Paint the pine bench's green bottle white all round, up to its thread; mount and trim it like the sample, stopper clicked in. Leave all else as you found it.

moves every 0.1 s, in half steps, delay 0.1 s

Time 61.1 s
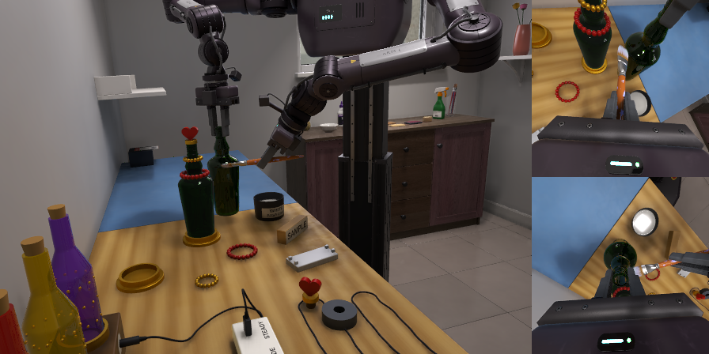C516 R467547515500600501587501451026e437453576 L494564497443577528520480596010e603497451

hold
hold
hold
hold
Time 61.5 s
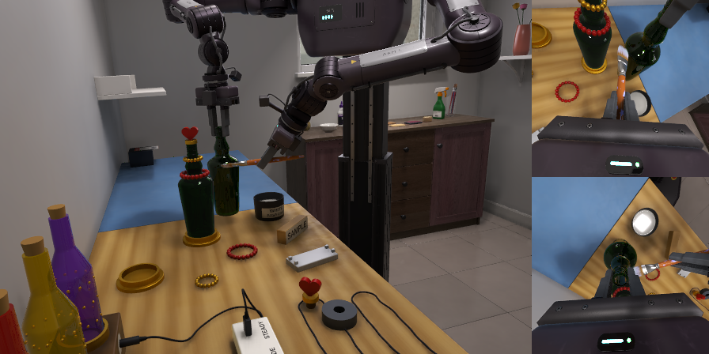C516 R467547515500600501587501451026e437453576 L494564497443577528520480596010e603497451

hold
R504494500498480499500 L503500504
R504494500498462499500 L503502504
R504496500498472499500 L502516505
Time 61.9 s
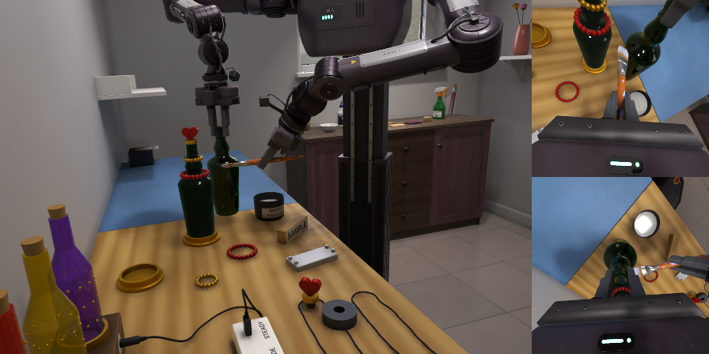C516 R467547515500600501592501460026e437453576 L494565497443577528519480596010e603497451

L502530505
R504494497496498500500 L502538505
L501538507
L503538508
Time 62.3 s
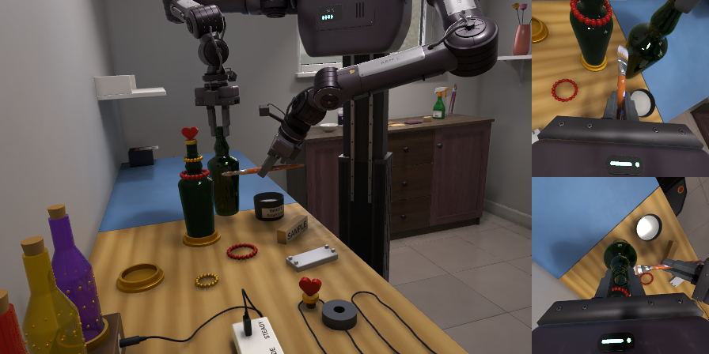C516 R467547515500600501595500468026e437453576 L494571497443578527519480596010e603499453

R504496500498500499500 L503538508
L501538507
L501538507
R503494499 L502536505
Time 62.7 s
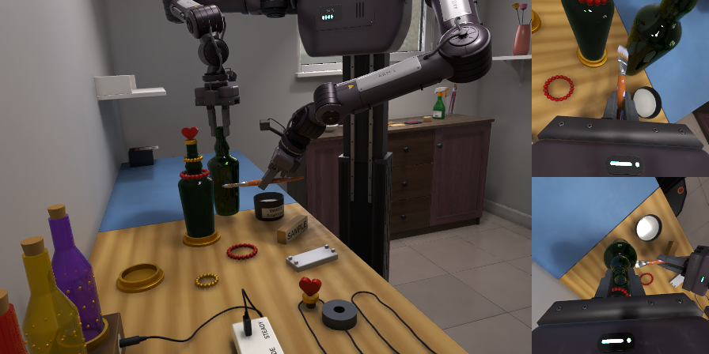C516 R467547515500600501595500468026e437453576 L493580498443578528519480596010e602502455

L502538505
L502538505
L504538506
L504538506
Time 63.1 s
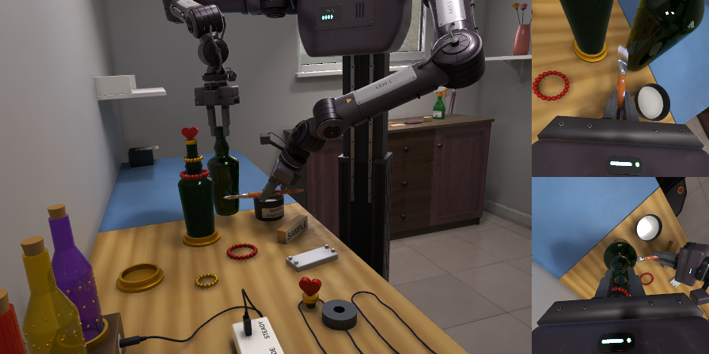C516 R467547515500600501595500468026e437453576 L493589499443578528520480596010e600505458

L502538505
L500536504
R504496500498496499500 L502534505
R504496500498480499500 L502520505
